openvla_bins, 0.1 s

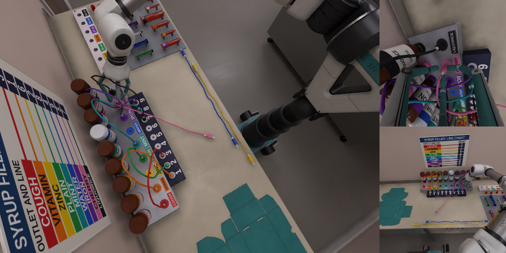R -304 -102 725, -34 55 76, 93 32 18, 22, tips 0 -18 200, 16 9 199, -13 9 199. Base. Camera 784, 7 -26 -96

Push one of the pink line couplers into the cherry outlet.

128 128 128 128 128 128 35 128 128 128 128 128 128 127 128 128 128 128 128
